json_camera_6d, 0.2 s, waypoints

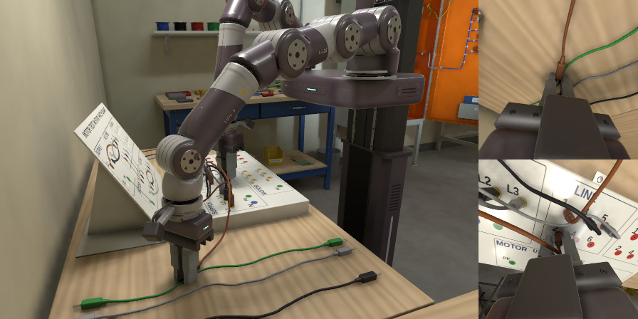R -35 39 926, 3 95 31, -76 -18 63, 24. L -98 209 583, -1 96 28, 86 15 -48, 13. Base. Camera 1210, -3 -95 -31
{"right": {"position": [-0.035, 0.039, 0.926], "rotation": [-0.653, 0.257, -0.712, -0.756, -0.183, 0.628], "gripper": 0.024}, "left": {"position": [-0.098, 0.209, 0.583], "rotation": [0.505, -0.238, 0.830, 0.863, 0.151, -0.482], "gripper": 0.013}, "base": [0.000, 0.000, 0.000]}

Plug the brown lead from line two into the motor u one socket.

{"right": {"position": [-0.035, 0.020, 0.919], "rotation": [-0.652, 0.258, -0.713, -0.757, -0.179, 0.628], "gripper": 0.024}, "left": {"position": [-0.099, 0.181, 0.573], "rotation": [0.504, -0.245, 0.828, 0.864, 0.148, -0.482], "gripper": 0.000}, "base": [0.000, -0.001, -0.001]}
